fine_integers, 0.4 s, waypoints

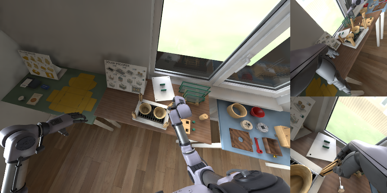R 448 -335 1064, 14 2 -99, 85 -52 11, 17, tips 15 29 124, 22 61 125, 5 60 125, -12 42 56, -28 40 51. L 435 339 1214, 0 0 -100, -50 87 0, 96, tips 15 12 123, 26 -105 124, 5 -106 125, -16 -106 122, -40 -102 103. Base. Head -17 63. Camera 220 -19 1802, 43 -13 -89, -30 -95 0
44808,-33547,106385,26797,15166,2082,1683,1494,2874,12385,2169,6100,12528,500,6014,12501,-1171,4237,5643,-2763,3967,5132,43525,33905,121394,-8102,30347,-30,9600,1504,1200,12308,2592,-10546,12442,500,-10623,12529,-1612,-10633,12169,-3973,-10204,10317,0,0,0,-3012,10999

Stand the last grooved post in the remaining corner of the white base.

44416,-33569,105916,26869,15195,1998,223,2101,7094,10128,1970,3701,11478,500,3829,11262,-1148,4158,5695,-2740,3975,5125,43520,33910,121398,-8100,30346,-20,9600,1500,1194,12310,2592,-10540,12445,500,-10616,12531,-1611,-10632,12169,-3972,-10201,10319,12,20,-1,-2982,11000
